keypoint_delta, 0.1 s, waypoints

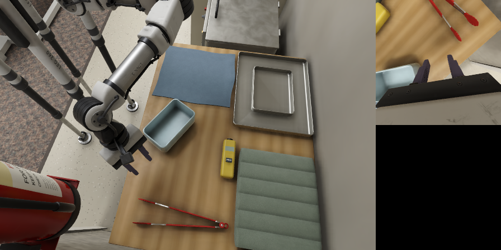R -137 626 158, 32 91 -27, -65 0 -76, 44. Camera 717, 0 91 41, 100 0 0

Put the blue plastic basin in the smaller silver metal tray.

R500490571500500498500500498
